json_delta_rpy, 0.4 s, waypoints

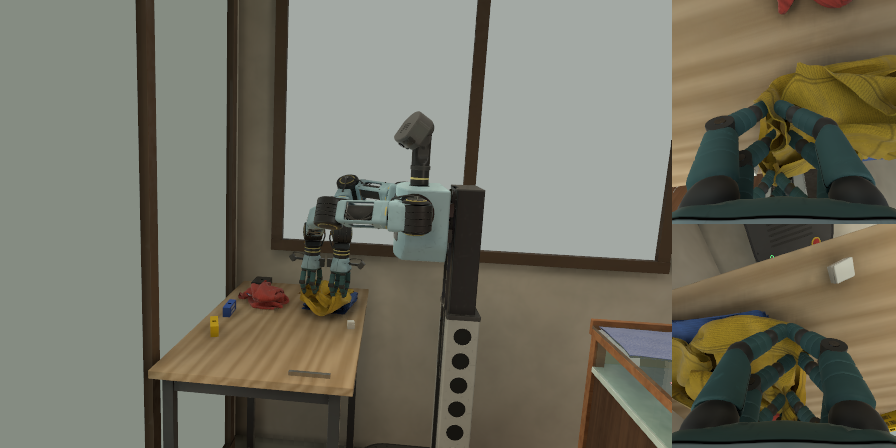R 311 -101 897, 0 0 -100, 25 97 0, 0, tips 19 -2 131, 19 7 133, -19 21 132, -19 6 127. L 422 -127 895, 1 0 -100, -25 -97 0, 0, tips 19 -3 129, 19 -18 132, -19 -8 132, -19 7 128. Base. Camera 163 1735 1450, 9 -98 -16, -99 -10 4

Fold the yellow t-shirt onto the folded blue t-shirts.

{"right": {"position": {"x": 1.2, "y": -4.5, "z": 17.4}, "rotation": {"roll": 0.0, "pitch": 0.1, "yaw": 0.2}, "thumb": {"thumb_x": 0.2, "thumb_y": 26.6, "thumb_z": -18.0}, "index": {"index_x": 0.0, "index_y": -38.8, "index_z": -30.6}, "middle": {"middle_x": 0.0, "middle_y": -41.2, "middle_z": -24.8}, "ring": {"ring_x": 0.0, "ring_y": 26.8, "ring_z": -22.8}}, "left": {"position": {"x": 3.5, "y": -2.2, "z": 18.7}, "rotation": {"roll": 0.1, "pitch": 0.1, "yaw": 0.5}, "thumb": {"thumb_x": 0.0, "thumb_y": -20.3, "thumb_z": -14.3}, "index": {"index_x": 0.0, "index_y": 40.9, "index_z": -26.2}, "middle": {"middle_x": 0.0, "middle_y": 36.7, "middle_z": -27.9}, "ring": {"ring_x": 0.0, "ring_y": -28.4, "ring_z": -19.1}}, "base": {"forward": 0.0, "left": -0.1, "turn_left": 0.0}}
